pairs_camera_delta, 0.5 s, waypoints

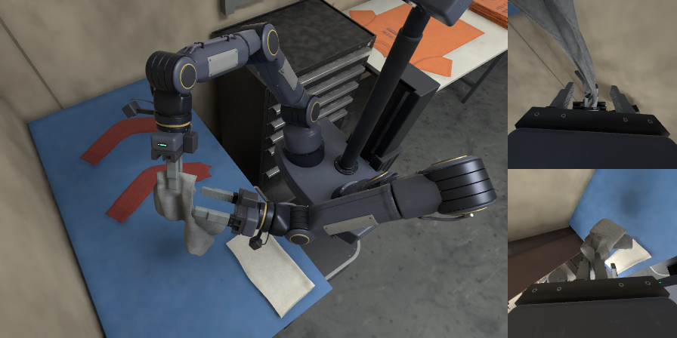R -166 27 638, -9 89 45, 12 -43 89, 8. L -111 71 662, -96 -25 -10, -2 46 -89, 70. Base. Camera 1836, 2 -55 -83

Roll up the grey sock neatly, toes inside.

R: position x=-1 y=+0 z=+0 grip=+1 | L: position x=-52 y=-13 z=-6 rotation rx=+0.0 ry=+0.0 rz=-0.2 grip=-49 | base forward=+0 left=+0 turn_left=+0.0
